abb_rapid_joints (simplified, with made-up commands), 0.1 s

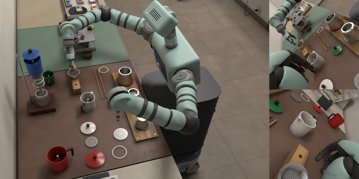R joints 97 65 -70 82 -80 78 112, 595 -165 125, -1 0 -100, 18 98 0, 42, tips 13 2 98, 12 76 100, 5 36 62. L joints 88 94 -46 91 -82 113 89, 473 327 257, 0 0 -100, -8 100 0, 52, tips 13 5 104, 12 -84 105, 5 -37 62. Torso joints 148. Base. Camera 655 1101 1177, -23 -67 -70, -96 28 4
T_ROB_R: MoveAbsJ [96.7,65.2,-69.6,82.1,-80.5,78.5,112.4], v10, fine, tool0;
T_ROB_R: g_MoveTo 41.6;
T_ROB_R: Set_thumb [12.9,2.1,98.4];
T_ROB_R: Set_index [12.4,76.3,99.7];
T_ROB_R: Set_middle [5.3,36.4,62.3];
T_ROB_L: MoveAbsJ [88.0,93.8,-45.6,91.2,-81.7,112.9,88.8], v10, fine, tool0;
T_ROB_L: g_MoveTo 52.5;
T_ROB_L: Set_thumb [12.6,4.8,104.3];
T_ROB_L: Set_index [12.5,-83.9,105.0];
T_ROB_L: Set_middle [5.1,-36.7,62.1];
Set_torso [147.9];
Set_base [0.0,0.0,0.0];

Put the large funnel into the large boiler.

T_ROB_R: MoveAbsJ [96.0,65.0,-69.6,82.3,-80.5,77.7,112.5], v30, fine, tool0;
T_ROB_R: g_MoveTo 41.4;
T_ROB_R: Set_thumb [13.1,2.4,98.5];
T_ROB_R: Set_index [12.5,76.3,99.3];
T_ROB_R: Set_middle [5.4,36.4,62.2];
T_ROB_L: g_MoveTo 52.2;
T_ROB_L: Set_thumb [12.5,5.2,104.0];
T_ROB_L: Set_index [12.6,-83.7,105.1];
T_ROB_L: Set_middle [5.0,-36.7,62.0];
Set_base [0.1,0.0,0.0];
